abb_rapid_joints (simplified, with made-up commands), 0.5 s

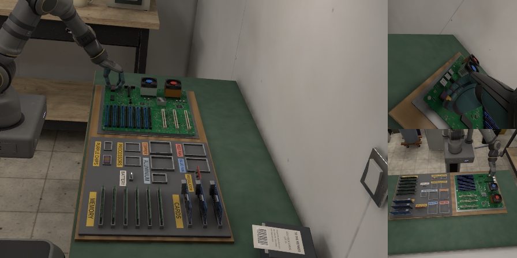R joints -2 24 51 120 -78 45 105, 400 270 37, 0 0 -100, 100 0 0, 10, tips 13 28 104, 20 51 105, 5 51 105. Torso joints 543. Base. Camera 410 -1322 798, 17 85 -49, 98 -12 13
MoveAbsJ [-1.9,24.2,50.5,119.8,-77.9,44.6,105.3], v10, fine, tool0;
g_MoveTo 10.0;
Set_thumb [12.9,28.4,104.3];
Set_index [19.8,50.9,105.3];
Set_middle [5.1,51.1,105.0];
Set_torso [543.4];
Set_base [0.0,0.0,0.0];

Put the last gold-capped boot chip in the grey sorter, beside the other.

MoveAbsJ [0.3,21.0,52.8,119.1,-72.6,44.7,100.4], v40, fine, tool0;
g_MoveTo 0.0;
Set_thumb [14.8,43.6,98.7];
Set_index [18.2,41.5,101.8];
Set_middle [4.6,43.3,101.4];
Set_base [0.0,0.2,0.0];
